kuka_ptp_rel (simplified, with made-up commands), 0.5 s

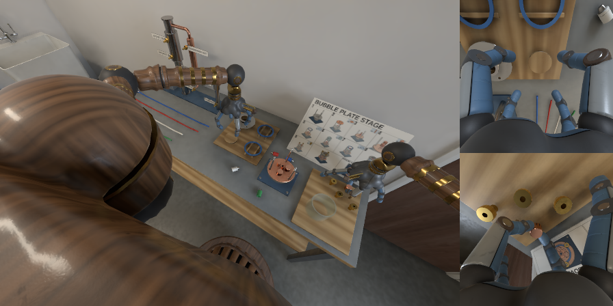R joints 44 76 -103 94 74 -78 47, 698 -210 856, 0 0 -100, 99 11 0, 21, tips 0 -20 178, 126 0 172, 0 20 178, -126 0 172. L joints 70 82 -99 107 80 -84 88, 619 424 948, 0 0 -100, -65 -76 0, 117, tips 0 68 179, 68 0 179, 0 -68 179, -68 0 179. Torso joints 376. Camera 95 45 1610, 45 35 -82, 61 -79 0

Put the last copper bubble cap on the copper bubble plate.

R: PTP_REL {A1 -3.04, A2 3.88, A3 4.61, A4 2.36, A5 4.04, A6 -4.54, A7 4.49}
R: GRIP(5.7)
R: SET_index({index_x -6.9, index_y 0.0, index_z 3.4})
R: SET_ring({ring_x 6.9, ring_y 0.0, ring_z 3.4})
L: PTP_REL {A1 -0.01, A2 0.02, A3 0.04, A4 -0.06, A5 0.07, A6 -0.02, A7 -0.06}
L: GRIP(117.1)
